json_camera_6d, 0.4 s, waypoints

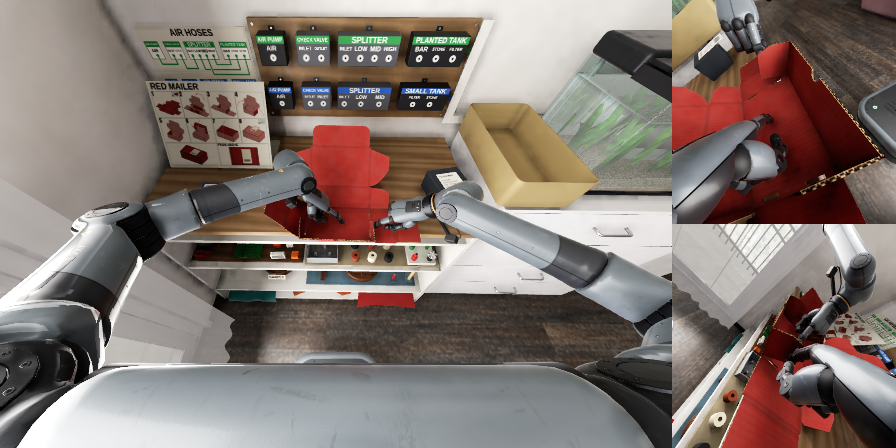R 188 5 702, 0 34 94, -98 -17 6, 0, tips 35 77 95, 30 111 121, 6 40 65, -13 38 59. L -79 -13 749, -32 59 74, -93 -6 -36, 0, tips 34 -82 88, 33 -144 95, 6 -40 64, -13 -38 59. Base. Head 0 55. Camera 1423, 0 -57 -82
{"right": {"position": [0.188, 0.005, 0.702], "rotation": [-0.180, 0.926, -0.332, -0.984, -0.169, 0.063], "gripper": 0.000, "thumb": [0.035, 0.077, 0.095], "index": [0.030, 0.111, 0.121], "middle": [0.006, 0.040, 0.065], "ring": [-0.013, 0.038, 0.059]}, "left": {"position": [-0.079, -0.013, 0.749], "rotation": [0.165, 0.806, -0.568, -0.932, -0.061, -0.358], "gripper": 0.000, "thumb": [0.034, -0.082, 0.088], "index": [0.033, -0.144, 0.095], "middle": [0.006, -0.040, 0.064], "ring": [-0.013, -0.038, 0.059]}, "base": [0.000, 0.000, 0.000], "head": [-0.002, 0.961]}

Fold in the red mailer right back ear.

{"right": {"position": [0.249, -0.027, 0.740], "rotation": [-0.332, 0.849, -0.411, -0.943, -0.313, 0.115], "gripper": 0.000, "thumb": [0.035, 0.077, 0.095], "index": [0.030, 0.110, 0.121], "middle": [0.006, 0.041, 0.065], "ring": [-0.013, 0.037, 0.060]}, "left": {"position": [-0.084, -0.006, 0.755], "rotation": [0.165, 0.805, -0.570, -0.912, -0.095, -0.399], "gripper": 0.000, "thumb": [0.034, -0.082, 0.087], "index": [0.033, -0.135, 0.105], "middle": [0.006, -0.040, 0.064], "ring": [-0.013, -0.038, 0.059]}, "base": [0.000, 0.000, 0.000], "head": [-0.001, 0.961]}
